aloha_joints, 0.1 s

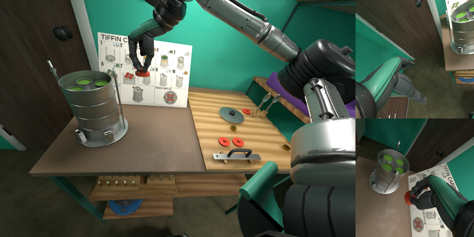R joints 132 59 -96 97 103 -70 7, 576 -210 235, -2 1 -100, 84 55 -1, 2, tips 16 39 124, 24 56 125, 6 58 125, -10 43 56, -22 42 51. L joints 104 72 -52 127 82 -98 51, 459 244 246, 0 0 -100, -100 0 0, 96, tips 15 12 123, 21 -106 124, 4 -106 125, -13 -107 122, -28 -104 102. Torso joints 150. Base. Head -35 29. Camera 184 -52 395, 57 -50 -65, -56 -82 14
[1.812, 1.258, -0.915, 2.216, 1.431, -1.702, 0.884, 1.00, 0.015, 0.012, 0.123, 0.021, -0.106, 0.124, 0.004, -0.106, 0.125, -0.013, -0.107, 0.122, -0.028, -0.104, 0.102, 2.298, 1.034, -1.669, 1.690, 1.799, -1.214, 0.114, 0.03, 0.016, 0.039, 0.124, 0.024, 0.056, 0.125, 0.006, 0.058, 0.125, -0.010, 0.043, 0.056, -0.022, 0.042, 0.051, 0.150, 0.000, 0.000, 0.000, -0.613, 0.513]

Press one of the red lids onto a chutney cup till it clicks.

[1.813, 1.258, -0.914, 2.215, 1.433, -1.703, 0.884, 1.00, 0.015, 0.012, 0.123, 0.021, -0.106, 0.124, 0.004, -0.106, 0.125, -0.013, -0.107, 0.122, -0.028, -0.104, 0.102, 2.311, 0.874, -1.653, 1.567, 1.790, -1.229, 0.173, 0.00, 0.017, 0.054, 0.119, 0.022, 0.048, 0.122, 0.006, 0.050, 0.121, -0.010, 0.043, 0.056, -0.021, 0.041, 0.051, 0.149, 0.000, 0.000, 0.000, -0.611, 0.513]
